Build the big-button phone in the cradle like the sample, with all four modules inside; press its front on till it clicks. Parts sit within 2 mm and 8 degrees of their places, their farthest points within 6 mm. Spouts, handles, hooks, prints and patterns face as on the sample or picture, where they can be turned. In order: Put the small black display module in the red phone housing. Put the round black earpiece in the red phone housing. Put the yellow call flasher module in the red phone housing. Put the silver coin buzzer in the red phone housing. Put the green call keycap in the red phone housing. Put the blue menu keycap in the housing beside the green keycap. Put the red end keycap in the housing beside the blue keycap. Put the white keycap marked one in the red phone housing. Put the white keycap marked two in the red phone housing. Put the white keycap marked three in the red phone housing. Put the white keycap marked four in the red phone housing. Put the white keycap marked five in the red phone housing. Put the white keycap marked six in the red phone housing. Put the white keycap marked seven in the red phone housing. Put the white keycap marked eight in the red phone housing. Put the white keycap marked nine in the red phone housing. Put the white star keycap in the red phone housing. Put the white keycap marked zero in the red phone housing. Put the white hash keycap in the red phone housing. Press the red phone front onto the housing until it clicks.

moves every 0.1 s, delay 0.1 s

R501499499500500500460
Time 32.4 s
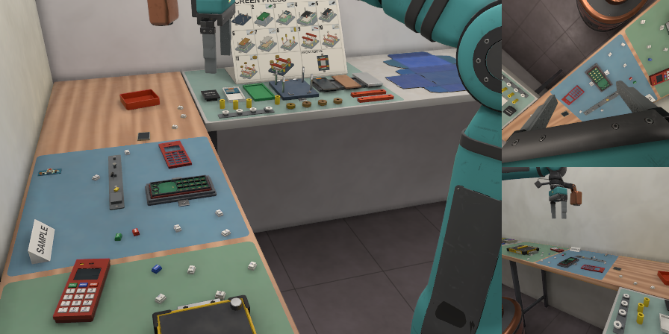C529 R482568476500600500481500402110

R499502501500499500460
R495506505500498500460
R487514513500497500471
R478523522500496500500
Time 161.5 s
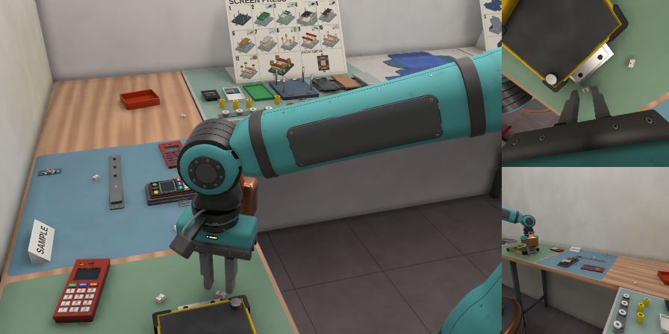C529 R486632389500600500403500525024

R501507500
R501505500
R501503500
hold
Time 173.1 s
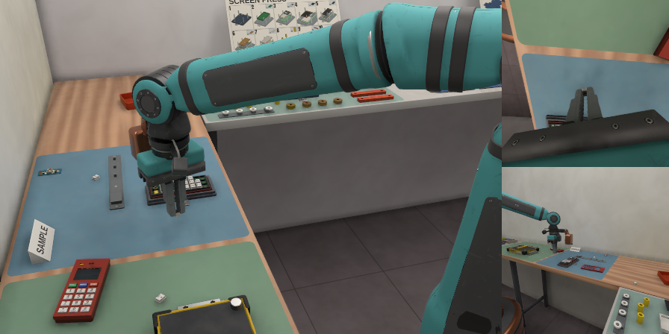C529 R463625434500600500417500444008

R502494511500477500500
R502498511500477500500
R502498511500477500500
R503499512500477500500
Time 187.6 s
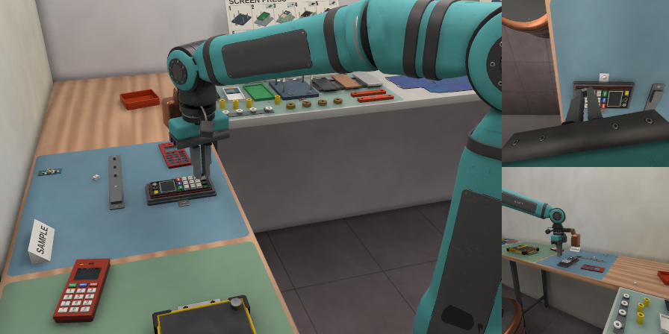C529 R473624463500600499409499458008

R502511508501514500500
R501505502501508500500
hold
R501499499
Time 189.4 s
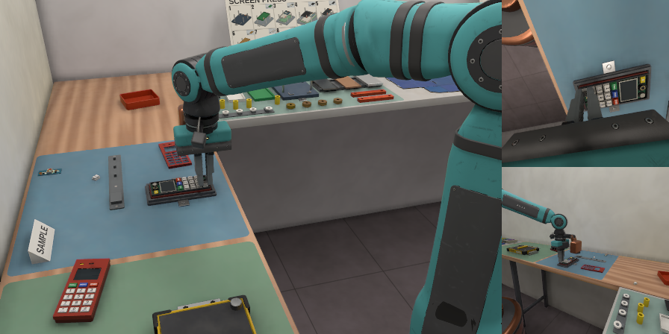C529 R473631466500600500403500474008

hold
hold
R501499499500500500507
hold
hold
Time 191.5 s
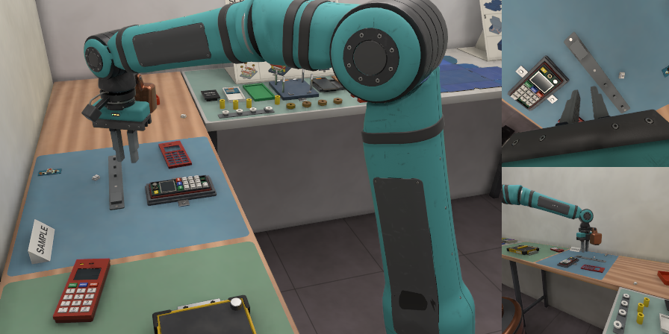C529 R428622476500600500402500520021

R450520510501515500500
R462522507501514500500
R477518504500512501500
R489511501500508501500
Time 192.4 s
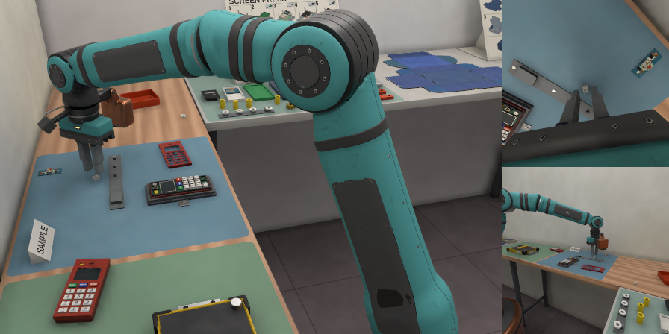C529 R410631480500600500410500543021

R501507500500501500500
R501509500
R501507499
R501504499
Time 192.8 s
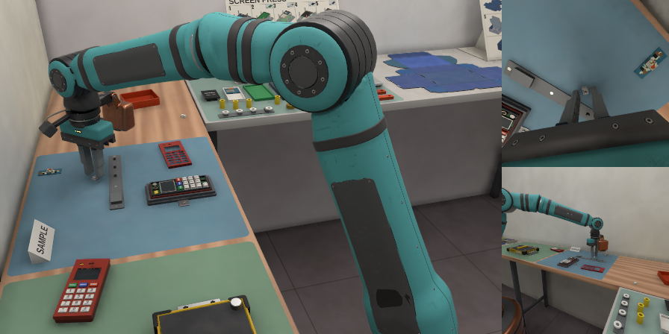C529 R410634481500600500410500543021

R500502499
hold
hold
R501499499500500500486
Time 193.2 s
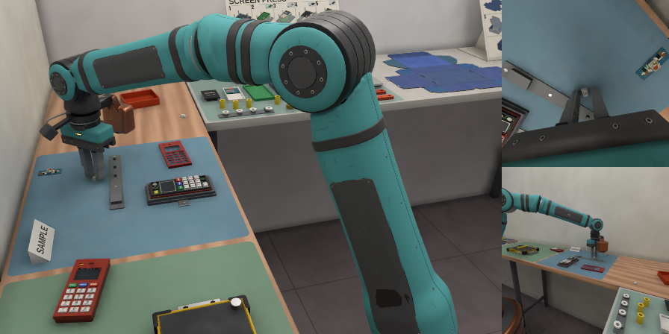C529 R410635481500600500410500543021

hold
hold
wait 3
R501493499
R502485499500499500500
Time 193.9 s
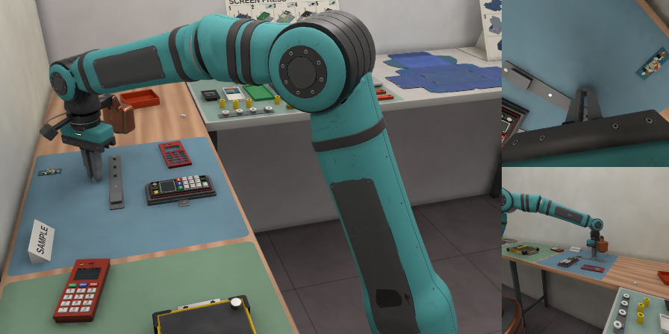C529 R410635481500600500410500543008

R507473498500496500500
R515465497500492500500
R529467495501488500500
R542474493500486500500
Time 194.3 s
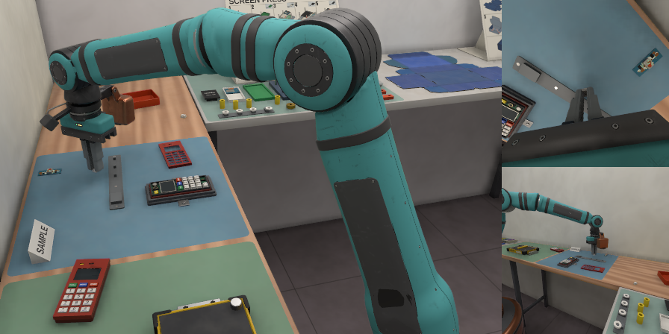C529 R412628480500600500408500539008

R553485491500485500500
R557493490500484500500
R559497489500484500500
R560498490500484500500
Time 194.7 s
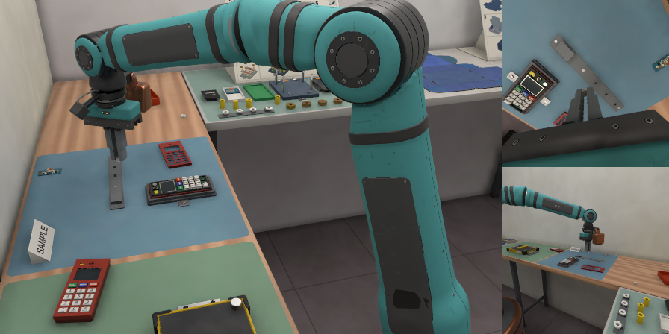C529 R431622477500600500402500520008

R560498490500484500500
R559499490500484500500
R559502490500484500500
R559505490500484500500
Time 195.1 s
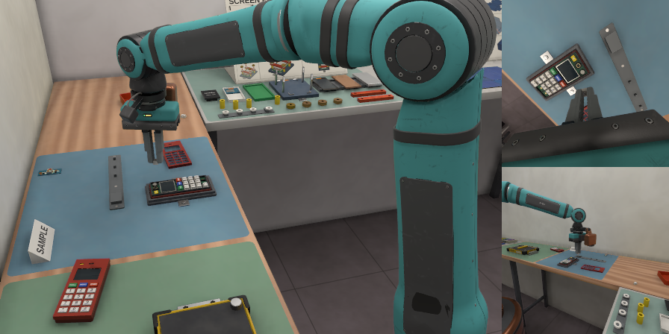C529 R452622474500600500400500500008

R554511491501484500500
R546515492501485499500
R531515494500487499500
R518511496500490499500
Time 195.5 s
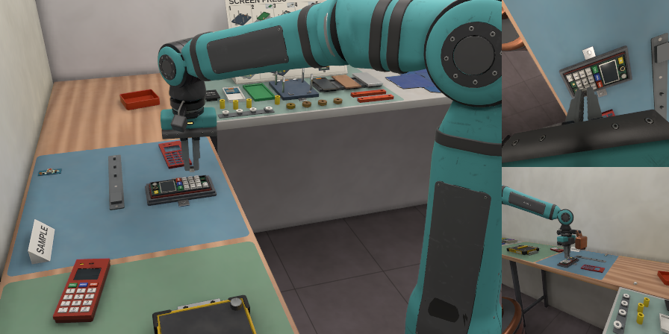C529 R470626471500600500402500481008

R508505498500494500500
hold
R501499499
hold
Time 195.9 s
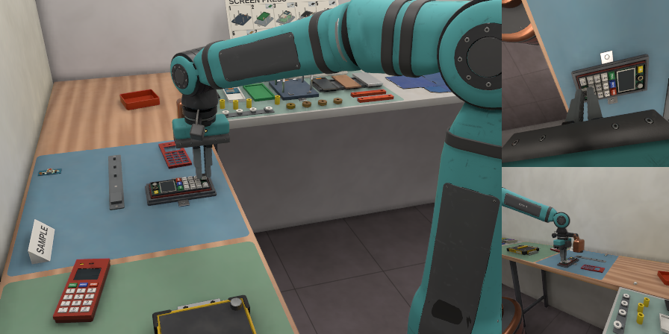C529 R472629471500600500403500474008

hold
R500501499
R500504499
R500505499500501500500
R501504499
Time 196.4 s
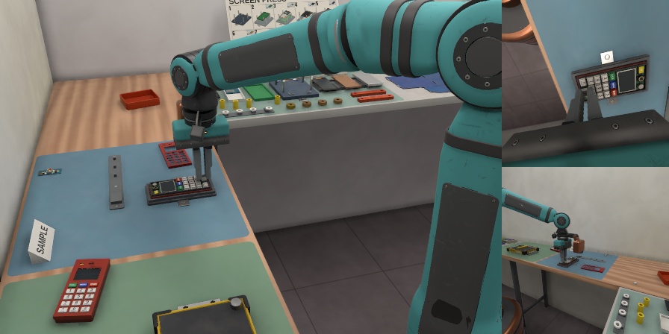C529 R472630471500600500403500474008

R501502499
hold
hold
hold
R500499499500500500507
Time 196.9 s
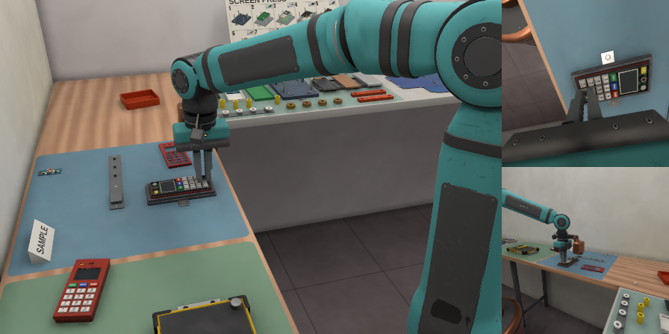C529 R472631471500600500403500475008

hold
hold
R501495499
R501490500501499500506
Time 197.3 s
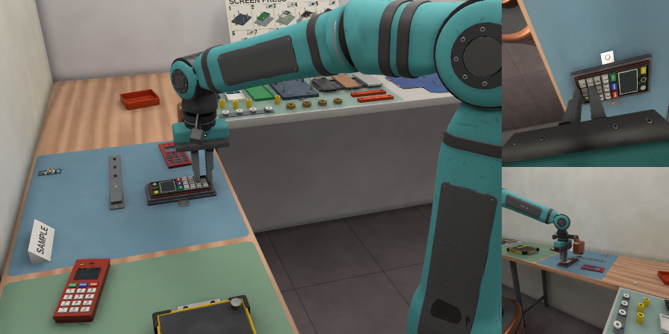C529 R472631471500600500403500475015

R499482505501496500500
R497476513500492500500
R493477528500488500500
R490482543500485500500
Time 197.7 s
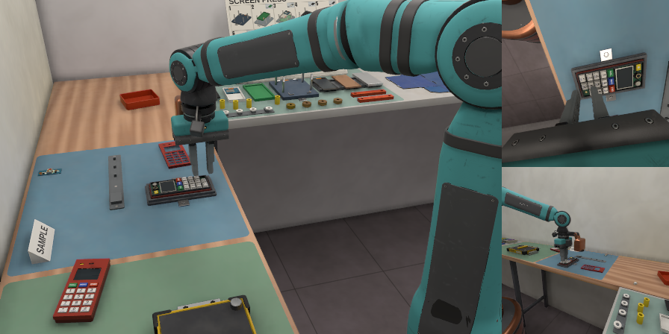C529 R471625473500600500405500469021

R488490554500484500500
R487495559500484500500
R486498560500484500500
R486499560500484500500
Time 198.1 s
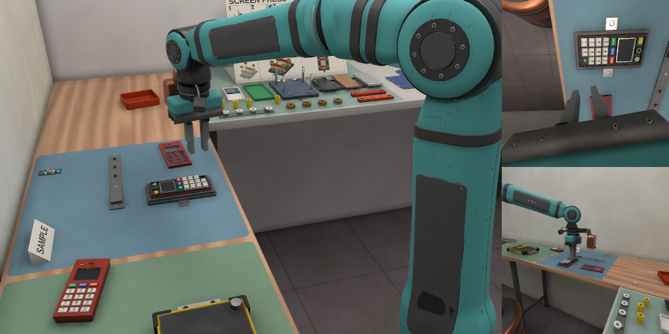C529 R468622490500600500412500453021

R486499560501484500500
R486499560501484501500
R486499560501484501500
R486499560500484500500
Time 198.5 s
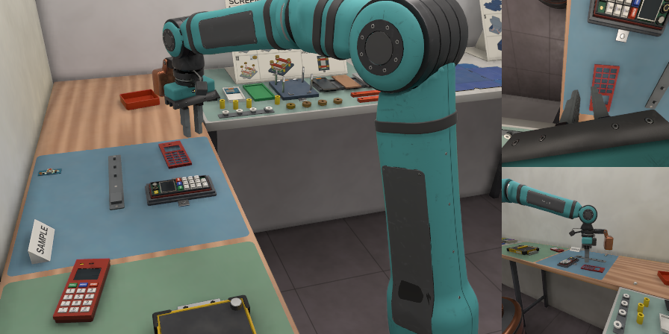C529 R462622511500600500423500437021

R486499561500484500500
R485499561500483500500
R486499560501483500500
R486499560501484500500
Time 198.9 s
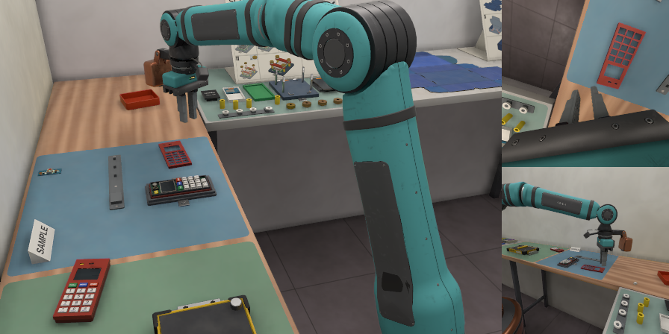C529 R457622536500600499439499421021

R486502560501484500500
R486508560500484500500
R487516554500484500500
R489522545500484501500
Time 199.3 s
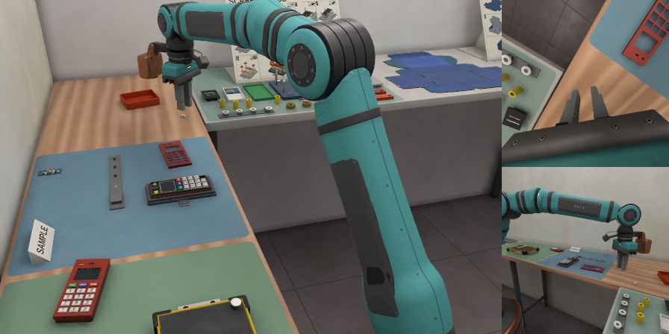C529 R452623555500600500454500411021

R493520530501487501500
R497515517501490501500
R499507507501494500500
hold
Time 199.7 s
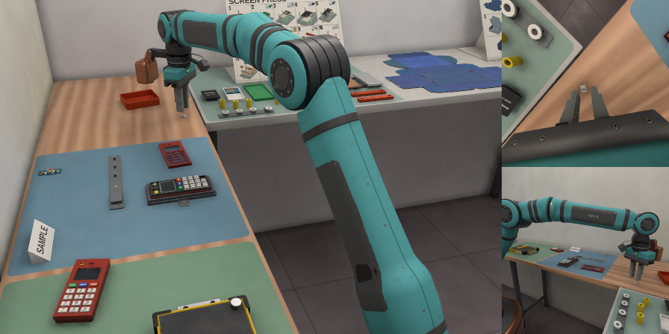C529 R449631568500600500470500405021

hold
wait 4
R501497498
hold
hold
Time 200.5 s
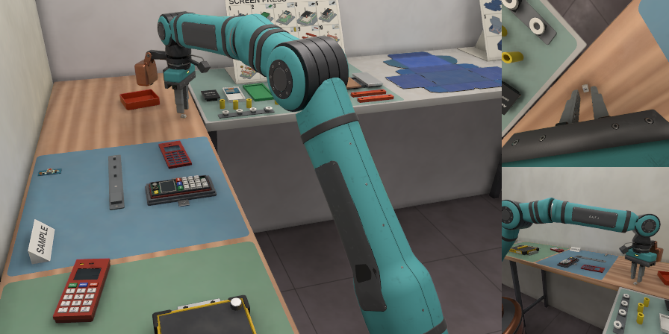C529 R449631569500600500472500404021

hold
hold
R500503500
R500508500
R500510500
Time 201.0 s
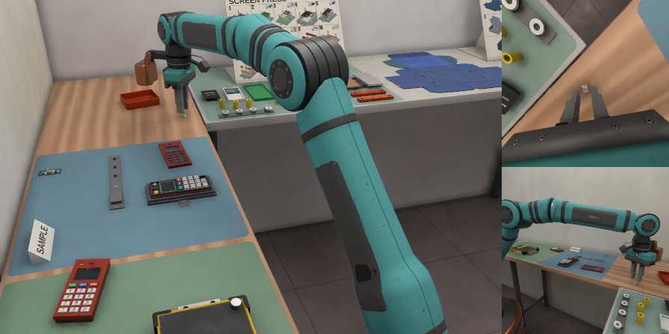C529 R449632569500600500472500404021

R501507499
R501504499
hold
hold
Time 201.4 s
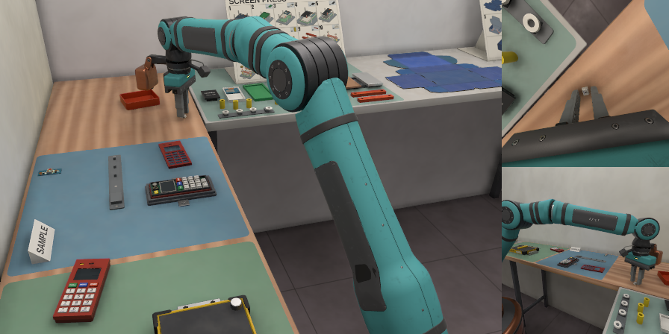C529 R449635569500600500472500404021

R501499499
R501499499500500500486
hold
hold
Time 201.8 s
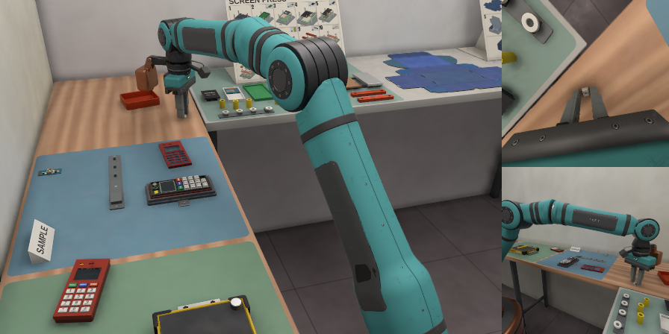C529 R449635569500600500472500404009

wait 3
R501492498
R501485497500501500500
R502473491500505500500
R504465483500509500500
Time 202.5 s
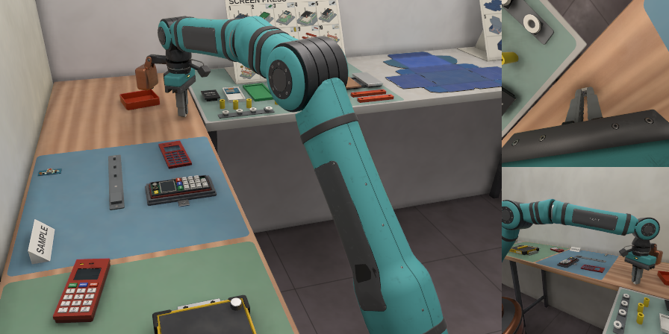C529 R449632568500600500471500404008

R508466467500513500500
R513474453500516500500
R515484441500517500500
R516492436500518500500
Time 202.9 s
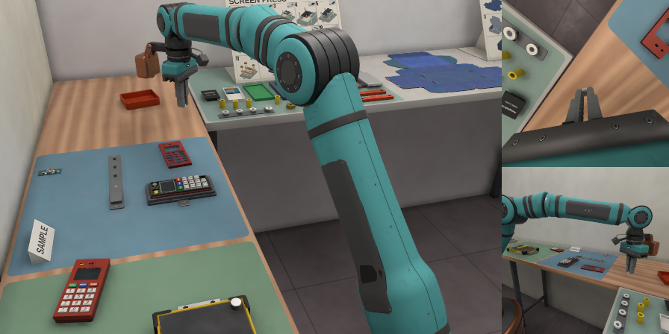C529 R452622556500600500456500410008

R516497433500518500500
R517498433500518500500
R518498433500518500500
R517498432500518500500
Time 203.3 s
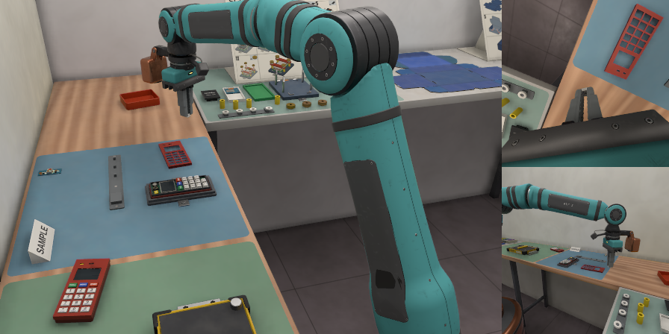C529 R457622533500600500437500422008

R517499433500518500500
R517498432500518500500
R517498433500518500500
R517499433500518500500
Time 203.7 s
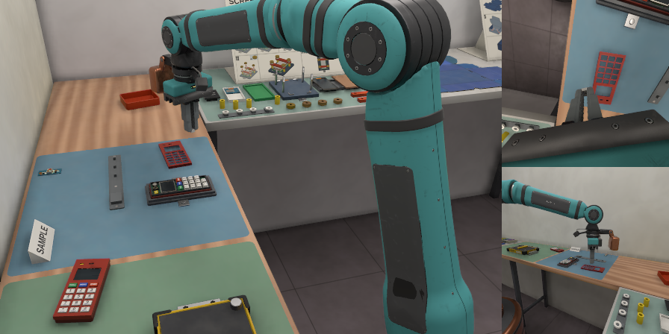C529 R463622510500600500421500438008

R517501433500518500500
R517505434500517500500
R516510440499517500500
R513515449499517500500
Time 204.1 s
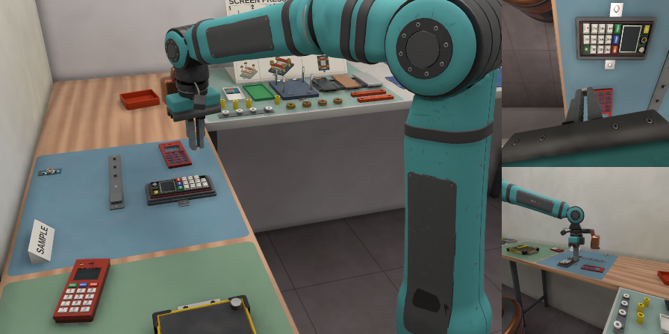C529 R468623487500600501410501457008

R509515465499515500500
R505511479500512500500
R502505491
hold
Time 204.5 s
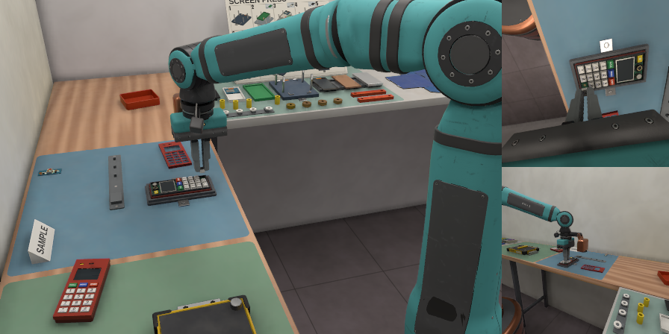C529 R471628475500600500404500473008

hold
R501499499
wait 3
R501501499
R501503499
